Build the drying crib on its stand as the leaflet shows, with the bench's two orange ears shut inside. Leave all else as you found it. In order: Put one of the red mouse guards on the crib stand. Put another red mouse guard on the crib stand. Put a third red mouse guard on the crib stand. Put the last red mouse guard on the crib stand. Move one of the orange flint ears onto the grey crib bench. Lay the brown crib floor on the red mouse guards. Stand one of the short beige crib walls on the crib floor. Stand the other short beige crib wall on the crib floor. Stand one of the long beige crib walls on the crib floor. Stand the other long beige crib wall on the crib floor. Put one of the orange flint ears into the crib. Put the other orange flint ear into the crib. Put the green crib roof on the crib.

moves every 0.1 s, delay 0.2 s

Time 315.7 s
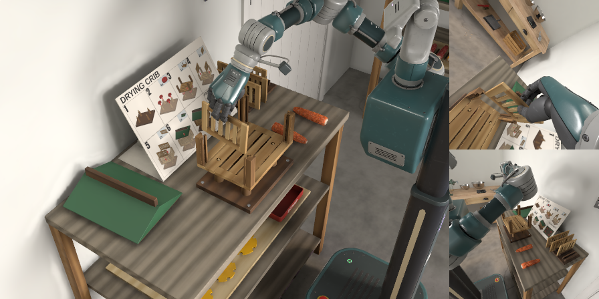C543 R501729529481597516447504416004t516539624i521558624m504557622r490540566l478539560e573689605

R503503500499496501500
R503504500
R502505500499499500500
R501505499
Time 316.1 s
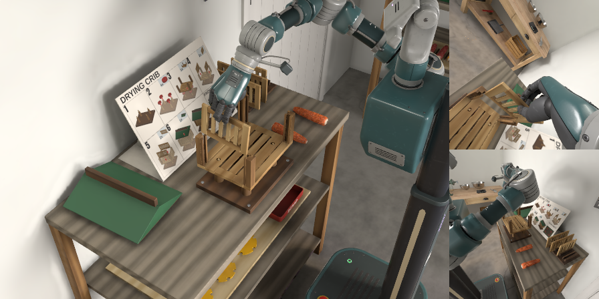C543 R502730529479597514451502413004t516539624i521558624m504557622r490540566l478539560e573691607

R501506499
R503505498
R503505498
R501504499500500499500
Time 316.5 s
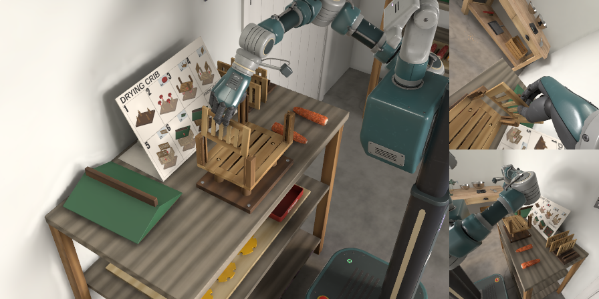C543 R502733529479597514451502413004t516539624i521558624m504557622r490540566l478539560e573692608

R499505500499500498500
R498505501498500497500
R499504501
R500501501499500499500
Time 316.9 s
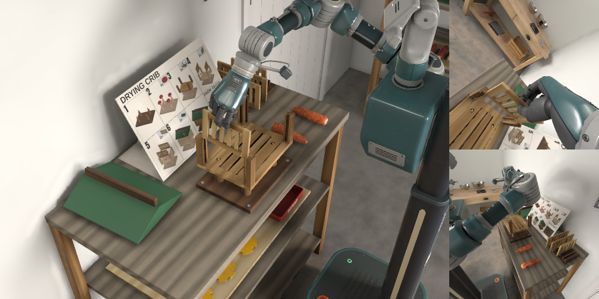C543 R502735529481597512451502413004t516539624i521558624m504557622r490540566l478539560e572694608

hold
hold
R501505499
R501513500500500499500
